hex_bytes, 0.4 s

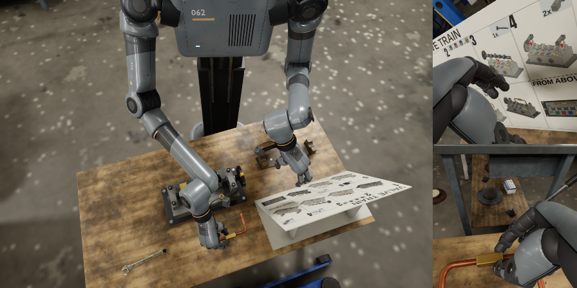R 25 908 83, 50 86 2, -16 12 -98, 1, tips 16 34 123, 24 58 125, 6 45 63, -14 42 56. L 244 825 282, 1 100 -3, -76 2 65, 71, tips 17 -5 124, 28 -92 125, 6 -93 125, -13 -40 67. Base. Camera 1819, 0 90 43, 100 0 0

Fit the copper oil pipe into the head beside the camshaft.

8BD56341144BA2D5AAFFF80080080080080080080080080080080080084183F7047F97FE81C9E88017417FD7F08AC7FF8008C4800800800800800800800
